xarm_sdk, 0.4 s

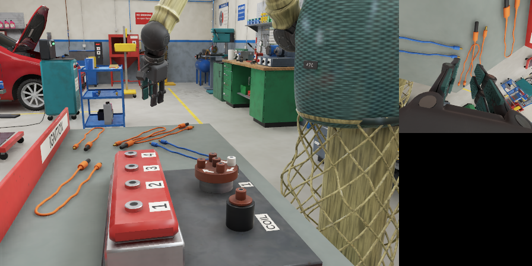R 683 -256 197, -14 -48 -87, 29 -86 42, 34. Base. Camera 1167 868 384, -50 -83 -25, -86 51 0
arm.set_servo_cartesian([683.4, -256.5, 196.7, 154.0, 15.1, 11.3])
arm.set_gripper_position(259)
base.move(0.0, 0.0, 0.0)

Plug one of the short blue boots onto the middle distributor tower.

arm.set_servo_cartesian([678.5, -262.8, 181.4, 147.5, 24.3, 23.1])
base.move(0.1, 0.0, 0.0)
